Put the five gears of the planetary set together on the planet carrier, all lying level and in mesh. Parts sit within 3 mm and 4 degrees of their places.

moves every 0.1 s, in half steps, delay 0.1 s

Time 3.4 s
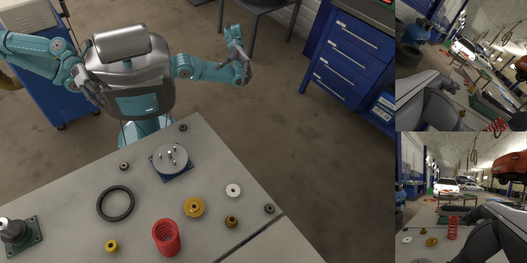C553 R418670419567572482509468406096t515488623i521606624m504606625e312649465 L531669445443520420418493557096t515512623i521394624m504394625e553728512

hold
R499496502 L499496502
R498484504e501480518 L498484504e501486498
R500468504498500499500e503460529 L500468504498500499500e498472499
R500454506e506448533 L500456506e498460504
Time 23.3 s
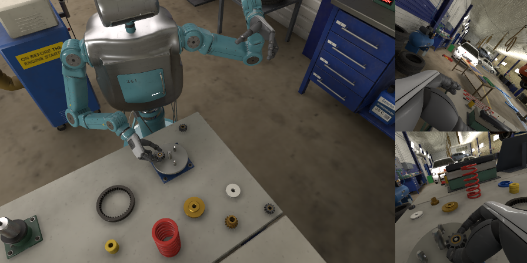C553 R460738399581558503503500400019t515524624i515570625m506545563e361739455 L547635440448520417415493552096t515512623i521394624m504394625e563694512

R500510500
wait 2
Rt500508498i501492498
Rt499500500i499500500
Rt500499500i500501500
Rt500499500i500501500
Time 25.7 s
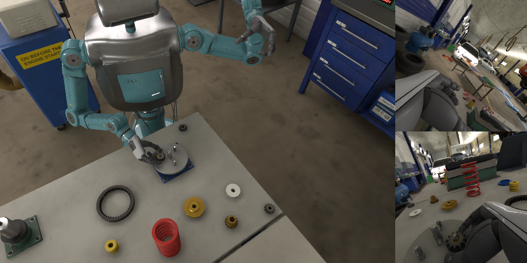C553 R460740399581558503503500400029t515516624i515577625m506544574e360739456 L547635440448520417415493552080t515512623i517394624m504439610e563694512

hold
Lm500501494
hold
R496490500 L502510492t500495501i500505501
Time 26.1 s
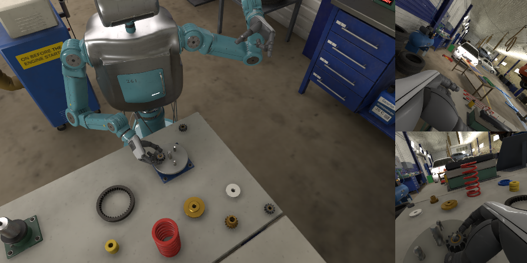C553 R460740399581558503503500400029t515516624i515577625m506544574e360739456 L547635440448520417415493552072t515512623i516395624m506456575e563694512

R487474500 L506528478503498499500t500489501i500511501
R469458496 L512548461504496497500t500488501i500512501
R444450493e450478476 L515568445504494497500t500487500i500513500
R430448493 L518578435505494498500t500488500i500513500
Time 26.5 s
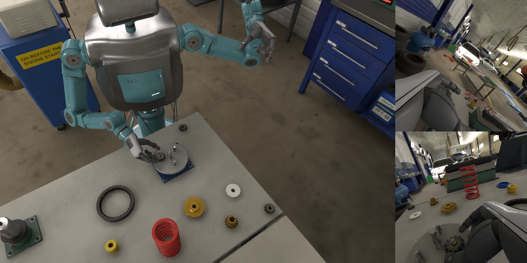C553 R456735398581558503503500400029t515516624i515577625m506544574e358738454 L548641435449522417414493551057t515502624i516405625m506456574e562698512

R430454493 L520582432508492497500t500488500i500513500
R444466493 L521584433509490495500t500495500i500504500
R461476494 L520584432509490495500t501484499i501514499m501500498
R477486498 L520582430509490495500t500497500i500503500m501500500
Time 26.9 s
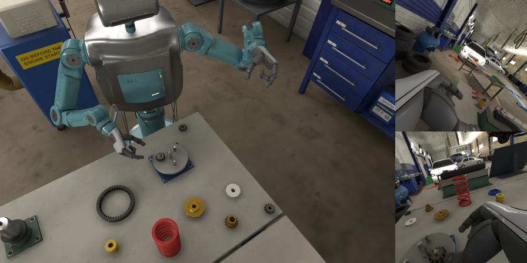C553 R442725397581558503503500400029t515516624i515577625m506544574e345733451 L553658421454527415411493546037t515489624i516419625m506456574e558706512

L520582430510488494500t499497500i499501500m500500501
R498498499 L521582433510488494500t499502500
R500500500 L521582433510488494500
L520582430509488495500
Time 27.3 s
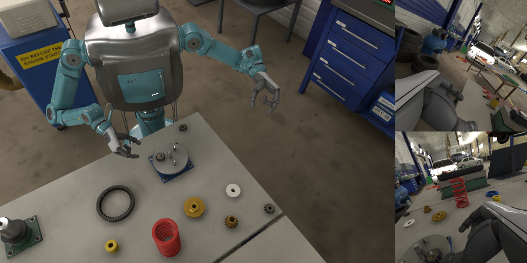C553 R439723397581558503503500400029t515516624i515577625m506544574e342731451 L557676406462535414408494539029t515484624i515423625m506456574e556709510

L520582430509486495500
L520582430512486494500
L520582430512488494500
L520580430510488494500
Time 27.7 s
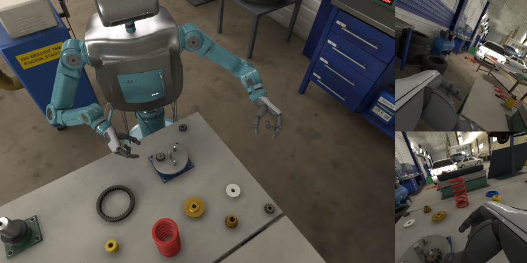C553 R439723397581558503503500400029t515516624i515577625m506544574e342731451 L561695391471543414405495530030t515484624i515423625m506456574e554713502

L522580431509488495500
L520582430509488495500e471520440
L520584432509488495500
L520584432509490495500
